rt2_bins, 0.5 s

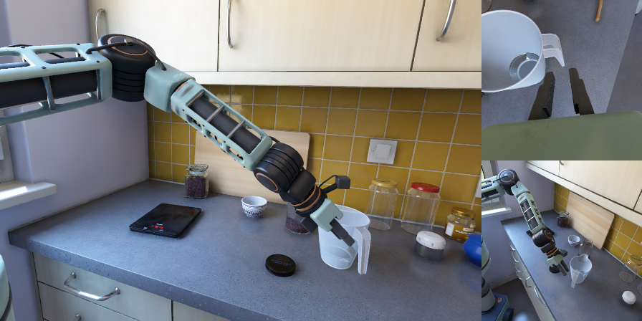R -49 -741 109, -27 -67 -69, -96 26 12, 22. Camera -343 -320 374, 87 -45 -21, -45 -89 5

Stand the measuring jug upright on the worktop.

0 144 175 178 127 128 128 56
